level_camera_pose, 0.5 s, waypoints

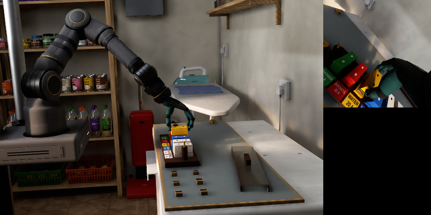R 46 311 1275, 0 100 0, 100 0 9, 50, tips 13 9 105, 20 71 106, 5 71 105. Base. Camera 399, -1 18 98, 100 4 0
R512578569500600500600500509050t500500500i500500500m500500500 B500500500

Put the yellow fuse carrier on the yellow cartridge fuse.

R511579569500600500600500507035t502530493i499484498m500484496
